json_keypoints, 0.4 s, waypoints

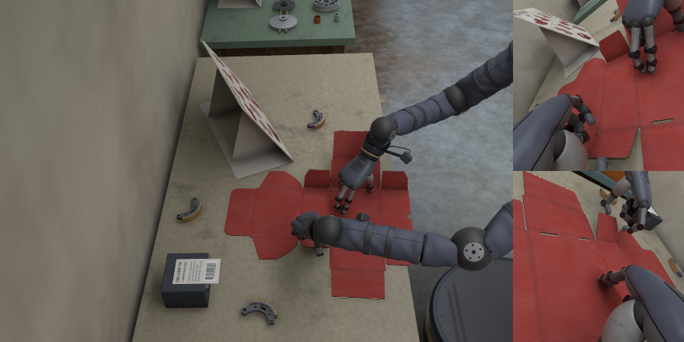R 547 -37 15, 3 1 -100, 72 70 3, 96, tips 15 -12 123, 23 104 125, 6 108 125, -10 40 66, -21 39 60. L 670 140 42, 5 -9 -99, -40 91 -10, 29, tips 14 -16 107, 16 -78 108, 6 -43 74, -10 -40 66, -21 -39 60. Base. Camera 666 1131 1251, 10 -72 -69, -100 -7 -7
{"right": {"points": [542.7, -38.7, 134.8, 504.9, -77.8, 13.1, 588.2, 2.9, 16.6], "thumb": [14.9, -11.9, 122.6], "index": [23.4, 104.3, 124.8], "middle": [5.6, 108.2, 125.3], "ring": [-9.9, 40.1, 66.3], "little": [-21.3, 39.0, 59.8]}, "left": {"points": [664.3, 151.2, 161.1, 660.3, 162.7, 39.2, 679.9, 118.1, 44.2], "thumb": [14.0, -16.5, 106.7], "index": [16.1, -77.6, 107.6], "middle": [6.2, -43.3, 74.4], "ring": [-9.8, -40.2, 66.2], "little": [-21.5, -39.2, 59.8]}, "base": [0.0, 0.0, 0.000]}

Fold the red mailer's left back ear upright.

{"right": {"points": [545.8, -36.2, 120.6, 504.6, -77.4, 0.7, 587.5, 3.7, 0.5], "thumb": [15.9, -9.1, 123.7], "index": [24.0, 105.8, 123.7], "middle": [7.8, 110.5, 125.7], "ring": [-10.0, 40.5, 66.4], "little": [-20.7, 38.7, 59.2]}, "left": {"points": [665.7, 98.3, 179.2, 660.5, 108.9, 57.6, 679.8, 66.9, 61.9], "thumb": [20.7, -19.3, 104.5], "index": [16.1, -77.8, 107.1], "middle": [6.3, -44.1, 74.0], "ring": [-9.9, -40.0, 66.0], "little": [-20.5, -38.5, 59.8]}, "base": [0.0, 0.0, -0.002]}
